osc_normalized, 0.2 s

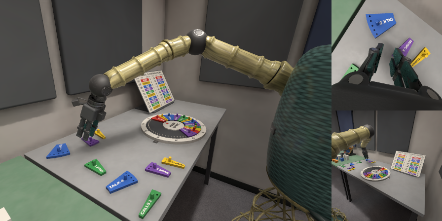R 907 195 76, 39 9 -92, 21 -98 -1, 28. Camera 353 644 417, 36 -87 -33, -92 -40 5

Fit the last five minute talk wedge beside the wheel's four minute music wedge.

[0.256, 0.216, -0.018, -0.004, -0.064, -0.326, 0.50]
